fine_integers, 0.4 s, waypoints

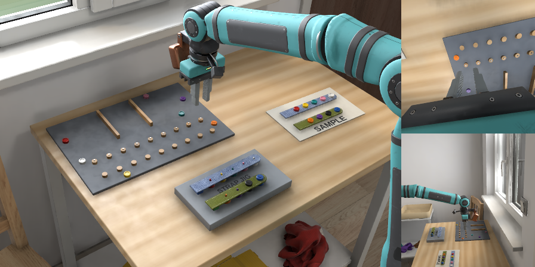R 731 -135 94, 0 0 -100, 30 95 0, 25. Base. Camera 91 809 923, 43 -64 -64, -81 -59 4
73083,-13469,9367,-4778,-31033,-60,2463,0,0,0

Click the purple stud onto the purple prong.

82071,-18589,6918,-4779,-31080,-17,2463,-18,-5,0
